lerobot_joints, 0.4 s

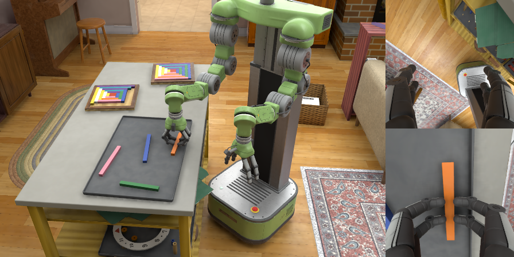R joints -15 -5 72 44 122 145 13, 520 -82 813, 0 0 -100, -56 83 0, 12, tips 18 -15 129, 18 14 129, -18 14 130, -18 -14 130. L joints 8 -24 91 47 60 -149 131, 473 257 833, 0 0 -100, -19 -98 0, 126, tips 18 74 147, 18 -74 147, -18 -74 147, -18 74 147. Torso joints 600. Base. Camera 1422 966 1848, -57 -59 -57, -71 70 -2
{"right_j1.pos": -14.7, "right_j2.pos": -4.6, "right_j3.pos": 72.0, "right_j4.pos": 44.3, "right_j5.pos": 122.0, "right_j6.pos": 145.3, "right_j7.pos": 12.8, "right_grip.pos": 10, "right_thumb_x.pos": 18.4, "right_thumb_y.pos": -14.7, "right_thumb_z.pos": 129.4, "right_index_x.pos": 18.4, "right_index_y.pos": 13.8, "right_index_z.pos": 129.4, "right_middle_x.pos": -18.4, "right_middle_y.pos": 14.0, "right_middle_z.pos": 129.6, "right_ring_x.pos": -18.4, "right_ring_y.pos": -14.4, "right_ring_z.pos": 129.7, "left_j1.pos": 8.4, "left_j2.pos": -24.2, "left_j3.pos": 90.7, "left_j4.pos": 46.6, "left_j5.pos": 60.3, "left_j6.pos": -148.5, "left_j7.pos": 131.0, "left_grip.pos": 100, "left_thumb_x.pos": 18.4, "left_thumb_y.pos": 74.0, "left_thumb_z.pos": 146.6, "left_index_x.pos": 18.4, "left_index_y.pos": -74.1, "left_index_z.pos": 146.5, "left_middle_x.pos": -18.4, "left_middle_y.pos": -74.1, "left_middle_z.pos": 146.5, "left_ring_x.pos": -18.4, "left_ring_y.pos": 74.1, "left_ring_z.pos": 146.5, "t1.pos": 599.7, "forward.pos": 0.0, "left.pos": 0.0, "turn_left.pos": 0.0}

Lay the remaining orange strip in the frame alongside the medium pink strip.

{"right_j1.pos": -12.1, "right_j2.pos": -5.2, "right_j3.pos": 81.9, "right_j4.pos": 38.2, "right_j5.pos": 115.6, "right_j6.pos": 153.2, "right_j7.pos": 7.1, "right_grip.pos": 0, "right_thumb_x.pos": 18.4, "right_thumb_y.pos": -11.7, "right_thumb_z.pos": 127.7, "right_index_x.pos": 18.4, "right_index_y.pos": 8.1, "right_index_z.pos": 127.4, "right_middle_x.pos": -18.4, "right_middle_y.pos": 8.0, "right_middle_z.pos": 126.7, "right_ring_x.pos": -18.4, "right_ring_y.pos": -7.4, "right_ring_z.pos": 126.7, "left_j1.pos": 8.4, "left_j2.pos": -24.3, "left_j3.pos": 90.8, "left_j4.pos": 46.7, "left_j5.pos": 60.3, "left_j6.pos": -148.5, "left_j7.pos": 131.1, "left_grip.pos": 100, "left_thumb_x.pos": 18.4, "left_thumb_y.pos": 74.0, "left_thumb_z.pos": 146.6, "left_index_x.pos": 18.4, "left_index_y.pos": -74.1, "left_index_z.pos": 146.5, "left_middle_x.pos": -18.4, "left_middle_y.pos": -74.1, "left_middle_z.pos": 146.5, "left_ring_x.pos": -18.4, "left_ring_y.pos": 74.1, "left_ring_z.pos": 146.5, "t1.pos": 599.7, "forward.pos": 0.0, "left.pos": -0.1, "turn_left.pos": 0.0}
